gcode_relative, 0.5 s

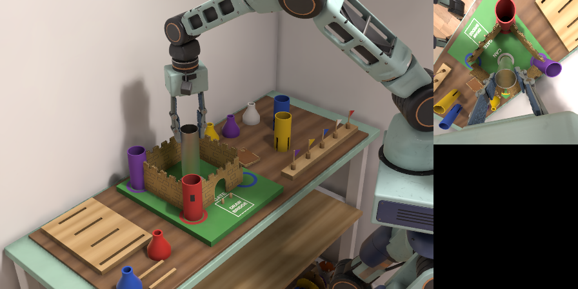R 576 -29 188, 0 -1 -100, 81 59 -1, 48. Base. Camera 96 1203 986, 26 -80 -54, -95 -30 -2

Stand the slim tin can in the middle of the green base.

G91 G1 X-0.7 Y0.1 Z-16.5 A0.0 B0.0 C0.0 S44.0
